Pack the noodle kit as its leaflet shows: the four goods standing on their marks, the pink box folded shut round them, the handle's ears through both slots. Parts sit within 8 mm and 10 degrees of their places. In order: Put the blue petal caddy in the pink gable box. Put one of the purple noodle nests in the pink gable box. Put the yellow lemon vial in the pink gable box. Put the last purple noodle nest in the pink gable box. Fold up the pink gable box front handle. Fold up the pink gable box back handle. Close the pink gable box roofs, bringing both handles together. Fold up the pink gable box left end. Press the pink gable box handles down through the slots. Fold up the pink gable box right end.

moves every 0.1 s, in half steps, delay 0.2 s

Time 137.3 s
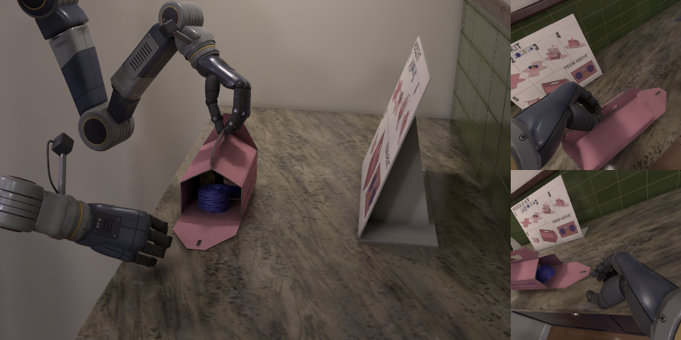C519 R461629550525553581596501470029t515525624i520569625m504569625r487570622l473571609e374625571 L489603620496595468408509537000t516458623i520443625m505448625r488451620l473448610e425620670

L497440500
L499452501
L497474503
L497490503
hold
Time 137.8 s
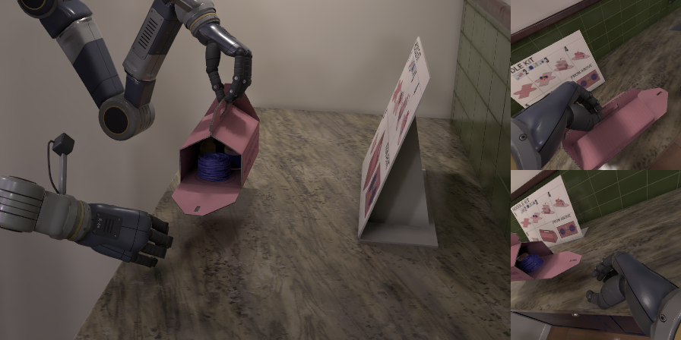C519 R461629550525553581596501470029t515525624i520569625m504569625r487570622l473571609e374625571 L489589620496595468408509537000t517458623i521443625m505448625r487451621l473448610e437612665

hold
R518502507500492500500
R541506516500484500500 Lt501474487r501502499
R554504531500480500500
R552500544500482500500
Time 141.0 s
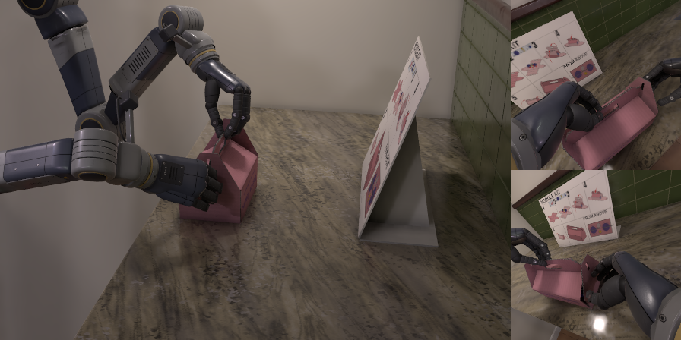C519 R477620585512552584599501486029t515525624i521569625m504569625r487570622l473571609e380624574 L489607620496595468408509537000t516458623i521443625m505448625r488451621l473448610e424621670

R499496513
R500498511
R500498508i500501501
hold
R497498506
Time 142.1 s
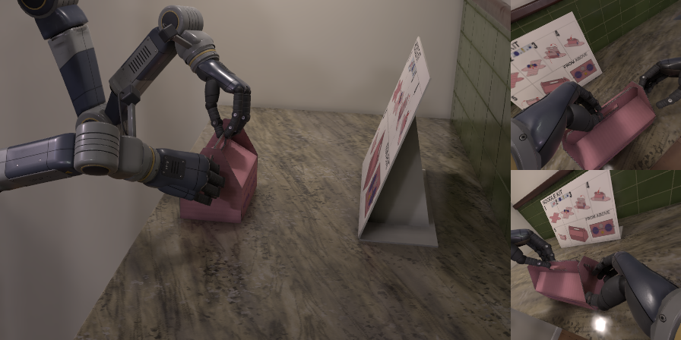C519 R478618587512553584599501485038t515521624i521575626m504573625r487574622l473576610e380624575 L489607620496595468408509538000t516459624i521443625m504447625r488451621l473448610e424621670

R497450449480502494500 L499480507t500504500i500496500m500496500r500495500l500495500
R502442462473504490500i500498500 L500460514t499514500i500487500m500486500r500485501l501488500
R503442472470502490500 L501444530497498500500t499518500i500483500r500481501l500480500
R504442476469502491500 L504438544496496499500i500488500m500488500r500485500
R503444477468504490500 L507450564493494499500i500496500m500491500r500491500l499489499
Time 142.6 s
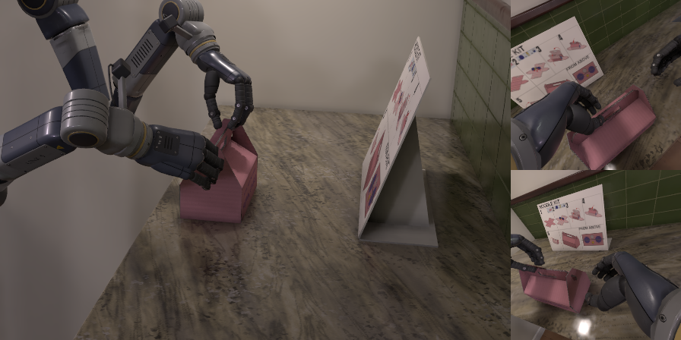C519 R478605572517567573598492484040t515520624i521575625m504575625r487575622l473577609e388619567 L489599623497595468408509537025t515472624i521430625m504435625r488437622l473434610e429618669

R503444477469504488500 L508468585490492496500r500494500
R503448480473502490500 L508480596486490494500
R503456483477502491500 L511486599486488494500l500499500
R503468486483502494500 L511490599486488494500
R501478490487500496500 L509490598486488494500
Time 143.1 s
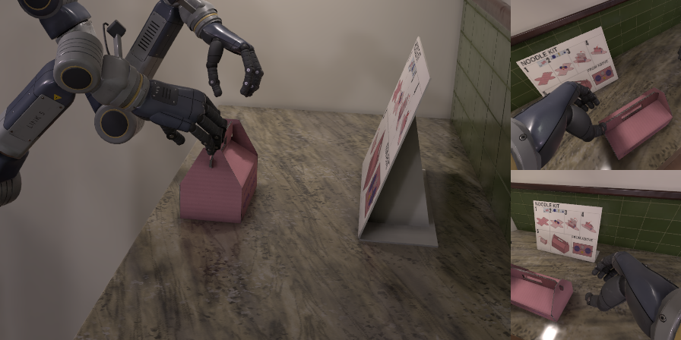C519 R479592566525581553597480485040t515520624i521574625m504575625r487575622l473577609e394615563 L492591643503591459406516529039t515480624i521426625m504426625r488426622l472423609e432617673

R499488496 L508490588487488496500
L508492576490490496500
R497498500 L505492559492492497500
L503494540494494497500
L500496520
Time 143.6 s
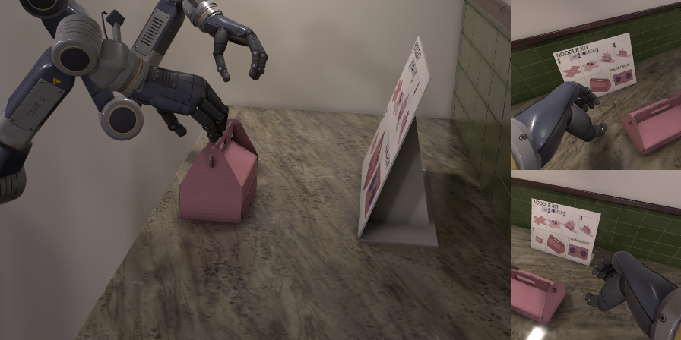C519 R480589563527584547596477486040t515520624i521574625m504575625r487575622l473577609e396613561 L495588666512585450404523517040t515480624i521426625m504426625r488425622l472423609e431618680

hold
L497498500500500500500
hold
hold
hold
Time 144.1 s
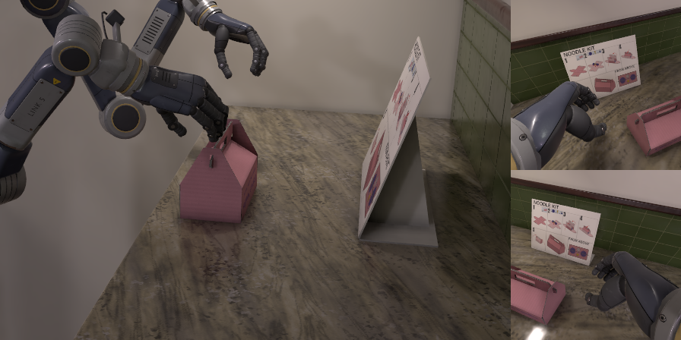C519 R480589563527584547596477486040t515520624i521574625m504575625r487575622l473577609e396613561 L496588670513584448404524515040t515480624i521426625m504426625r488425622l472423609e432618681

hold
hold
hold
hold
hold
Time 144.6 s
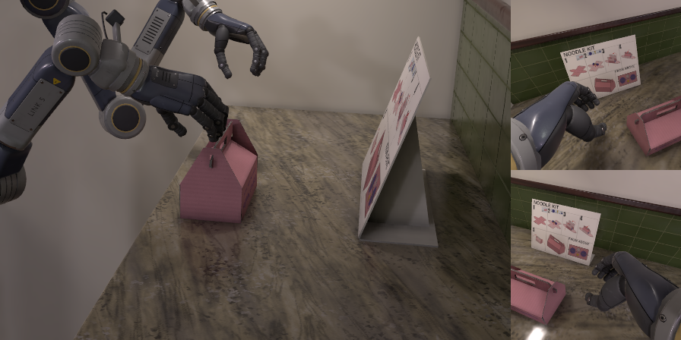C519 R480589563527584547596477486040t515520624i521574625m504575625r487575622l473577609e396613561 L496588670513584448404524515040t515480624i521426625m504426625r488425622l472423609e432618681

done
